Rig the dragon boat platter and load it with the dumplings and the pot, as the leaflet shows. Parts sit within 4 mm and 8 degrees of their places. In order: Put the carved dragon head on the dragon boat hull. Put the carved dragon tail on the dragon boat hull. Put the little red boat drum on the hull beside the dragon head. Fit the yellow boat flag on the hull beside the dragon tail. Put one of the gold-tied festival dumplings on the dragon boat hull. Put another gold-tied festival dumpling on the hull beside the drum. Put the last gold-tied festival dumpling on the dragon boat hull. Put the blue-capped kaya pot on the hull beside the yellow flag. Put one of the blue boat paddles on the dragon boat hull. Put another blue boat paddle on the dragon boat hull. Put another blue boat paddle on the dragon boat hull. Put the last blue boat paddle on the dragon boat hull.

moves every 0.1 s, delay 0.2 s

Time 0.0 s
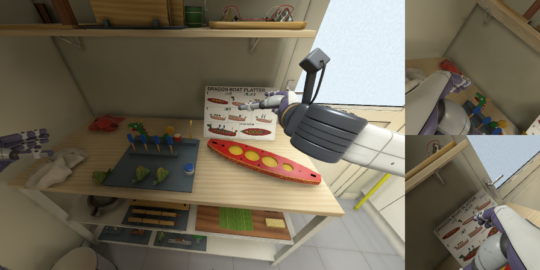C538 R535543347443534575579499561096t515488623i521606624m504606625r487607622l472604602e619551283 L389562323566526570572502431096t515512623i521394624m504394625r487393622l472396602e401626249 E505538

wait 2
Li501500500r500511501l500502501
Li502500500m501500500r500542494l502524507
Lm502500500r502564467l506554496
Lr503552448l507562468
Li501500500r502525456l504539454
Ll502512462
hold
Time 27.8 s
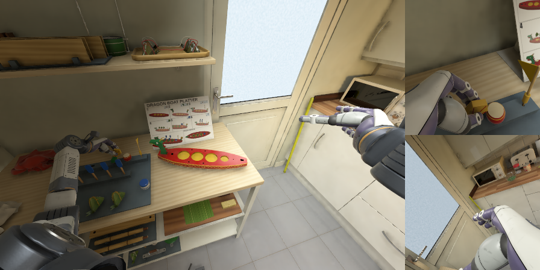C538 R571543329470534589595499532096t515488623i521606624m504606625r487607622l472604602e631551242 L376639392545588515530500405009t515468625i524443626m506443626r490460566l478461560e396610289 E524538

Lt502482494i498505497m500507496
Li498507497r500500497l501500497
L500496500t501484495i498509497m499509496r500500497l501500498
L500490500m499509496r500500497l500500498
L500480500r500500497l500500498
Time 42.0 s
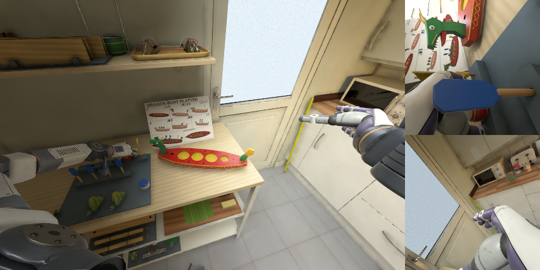C538 R571543329470534589595499532096t515488623i521606624m504606625r487607622l472604602e631551242 L387651394473585545414500448056t515489624i524418626m506418625r490460566l479461559e374564294 E524538

L500500500
Li500505500
Lt500496500i500506500m500506500
Lt500496500i500506500m500506500
Li500506500m500506500
Lt500499500i500503500m500506500
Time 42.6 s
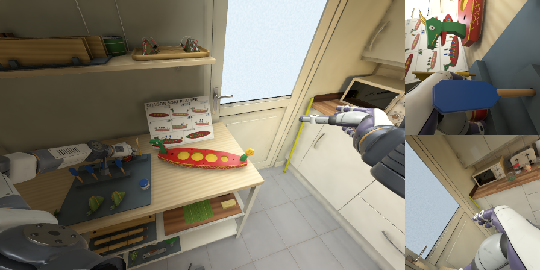C538 R571543329470534589595499532096t515488623i521606624m504606625r487607622l472604602e631551242 L387651394472585545414500448040t515481625i524426626m506426626r490460566l479461559e374564294 E524538

Lt500501500i499500500m500506500
Lt500496499i499503499m500502499
Lt501491498i499504499m500502498r500500499l500500499
L500499500t501489498i500505499r500500497l500500497
L500494500m500503499
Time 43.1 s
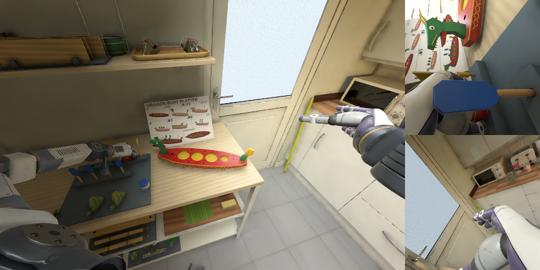C538 R571543329470534589595499532096t515488623i521606624m504606625r487607622l472604602e631551242 L387651394472585545414500448037t515481624i523429625m506430626r490460566l479461559e374564294 E524538

L500487500t500491499r500500497
L500478500i499505499m500504499r500500497l501499498
L500471500l501499498
L500462500r500500497l501499498
L500455500t501490498r500500497l500500498
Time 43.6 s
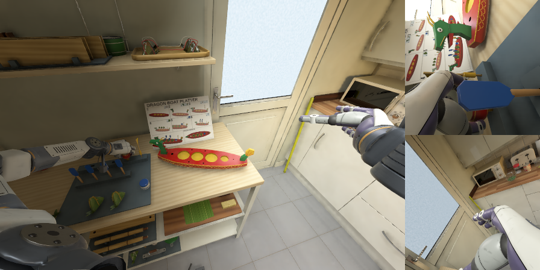C538 R571543329470534589595499532096t515488623i521606624m504606625r487607622l472604602e631551242 L387642394472585545414500448036t515480624i524429625m506430625r490460561l479460555e372559293 E524538

L500449500i500506499l500500498
L500448500r500499497l500500498
L500452500l500499498
L500459500t501489499i499506499
L500477500m500505499r499499499
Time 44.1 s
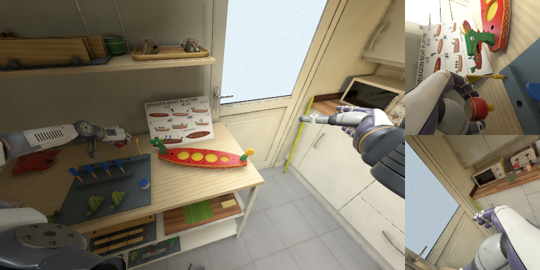C538 R571543329470533589595499532096t515488623i521606624m504606625r487607622l472604602e631551242 L387620394472585545414499448036t515480624i524429625m506430625r491459557l479460552e370547287 E524538

L499494501t501489498l500499499
Lr499498499
L500503501
Lt501488498i499507499
hold
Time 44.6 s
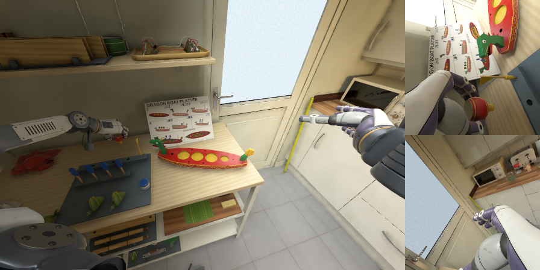C538 R571543329470534589595499532096t515488623i521606624m504606625r487607622l472604602e631551242 L387615394472585545414500448036t515480624i524429625m506430625r490457556l478458551e370545286 E524538

hold
hold
hold
L500501500
hold
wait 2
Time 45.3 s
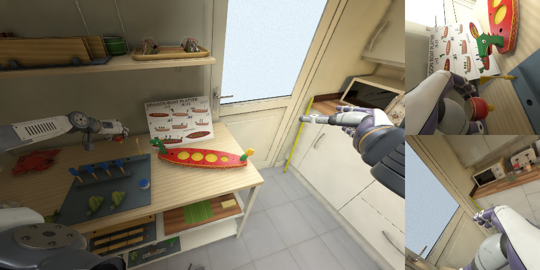C538 R571543329470534589595499532096t515488623i521606624m504606625r487607622l472604602e631551242 L387615394472585545414500448036t515480624i524429626m506430625r490457556l478458551e370545286 E524538

B500500505
B499500519
L499500500 B498499536
B498498546
B499499542
B499500527
